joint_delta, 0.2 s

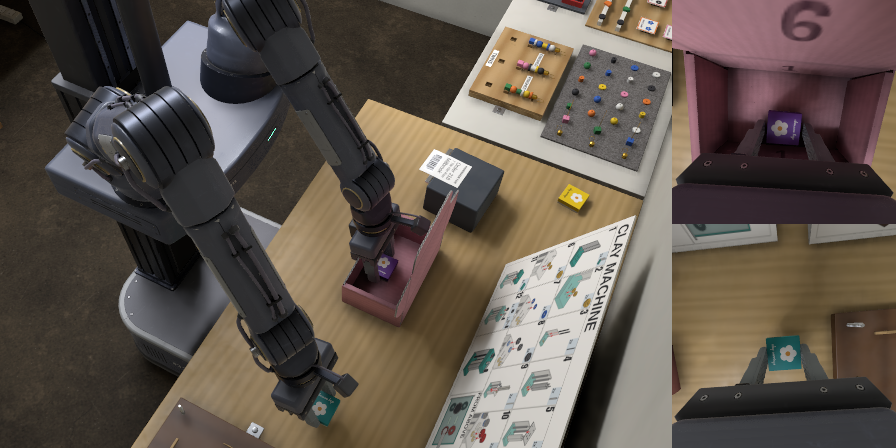R joints 7 44 -21 98 5 19 -27, 510 -362 831, 24 0 -97, 0 -100 0, 45. L joints -56 75 -37 89 30 30 14, 478 -62 803, 17 0 -99, 0 -100 0, 54. Torso joints 542. Base. Camera 704 -685 1896, -26 50 -83, 89 46 0

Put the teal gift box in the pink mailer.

R425445460532487538541497 L466454468523502539494500 T501 B500500500
